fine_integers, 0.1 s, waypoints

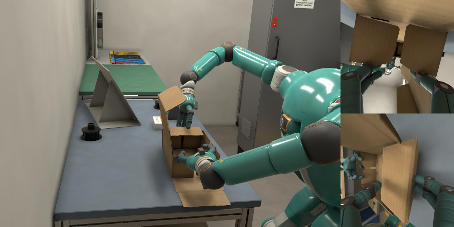R 512 -132 85, 10 68 -73, 18 -73 -66, 66, tips 0 -42 142, 12 42 143, -12 41 143. L 510 91 92, 7 -99 -15, 99 9 -13, 60, tips 0 36 144, 12 -41 147, -12 -40 146. Base. Camera 696 1137 566, -9 -95 -31, -100 8 5
51231,-13196,8460,-23885,-1705,-2094,6626,0,-4177,14192,1152,4206,14294,-1152,4112,14307,51018,9102,9166,11914,14572,-11786,5953,0,3615,14408,1152,-4112,14662,-1151,-3983,14594,0,0,0

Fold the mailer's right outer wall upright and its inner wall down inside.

51114,-10844,8967,-25510,-1835,-3251,6605,0,-4237,14130,1151,4007,14194,-1152,4134,14218,51126,9214,8212,11940,14617,-11759,6324,0,4041,14450,1151,-4127,14670,-1152,-3994,14586,14,-1,-1
